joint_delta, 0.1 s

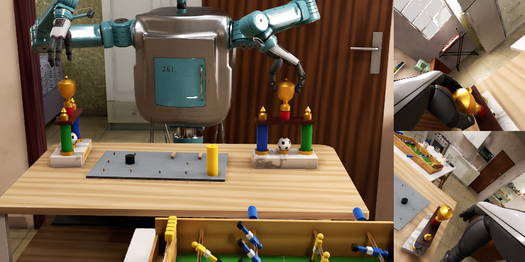R joints 85 69 -41 122 76 -98 44, 462 -329 316, 0 0 -100, 100 0 0, 96, tips 15 -12 123, 21 106 124, 4 106 125. L joints 132 50 -122 94 87 -112 138, 489 414 249, 0 -1 -100, 25 -97 1, 58, tips 15 -10 124, 24 -83 126, 6 -83 125. Torso joints 267. Base. Camera 2275 473 617, -94 -18 -27, -19 98 -1

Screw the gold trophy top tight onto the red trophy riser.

R500501501500501501500500 L489414435330669464703501t500500500i500500500m500500500
